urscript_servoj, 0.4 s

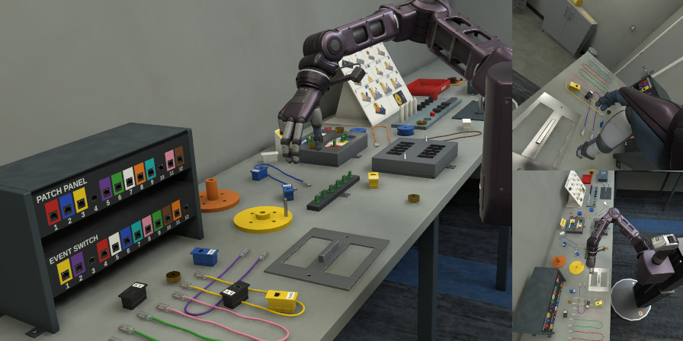R joints 124 47 -117 113 124 -47 -22, 438 -69 207, -1 0 -100, 26 96 -1, 70, tips 13 -1 104, 20 81 106, 5 81 105, -9 33 56, -18 33 50. Torso joints 638. Base. Camera 81 927 529, 40 -86 -32, -91 -40 -8
servoj([2.1634, 0.8240, -2.0366, 1.9697, 2.1630, -0.8117, -0.3853])
rq_move(33)
set_thumb([0.013, -0.001, 0.104])
set_index([0.020, 0.081, 0.106])
set_middle([0.005, 0.081, 0.105])
set_ring([-0.009, 0.033, 0.056])
set_little([-0.018, 0.033, 0.050])
set_torso([0.638])
set_base([0.000, 0.000, 0.0000])

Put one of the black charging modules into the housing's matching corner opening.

servoj([2.0838, 0.4140, -1.9864, 1.7227, 2.1561, -0.6947, -0.2234])
rq_move(31)
set_thumb([0.013, -0.002, 0.104])
set_index([0.020, 0.082, 0.105])
set_middle([0.005, 0.082, 0.105])
set_ring([-0.009, 0.034, 0.056])
